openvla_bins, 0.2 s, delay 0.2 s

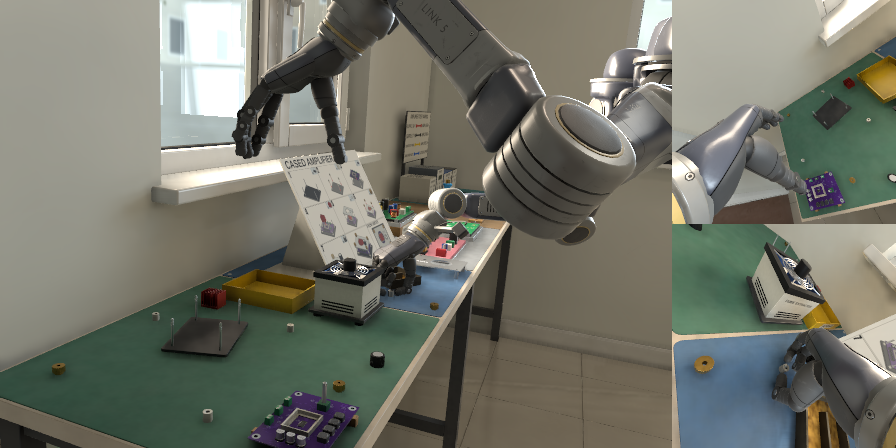R 112 154 1184, -14 98 17, -91 -6 -40, 10, tips 17 29 106, 18 65 108, 6 43 74, -10 40 66, -22 39 59. L -51 -91 704, -5 98 21, 95 11 -28, 96, tips 15 12 123, 21 -106 124, 4 -106 125, -13 -107 122, -28 -104 102. Base. Camera 386, 5 -98 -21

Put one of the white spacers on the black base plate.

128 128 128 128 128 128 4 128 128 128 128 126 128 128 128 128 128 128 128 128 128 128 128 128 128 128 128 128 255 128 128 128 128 128 128 128 128 128 128 128 128 128 128 128 128 128 128
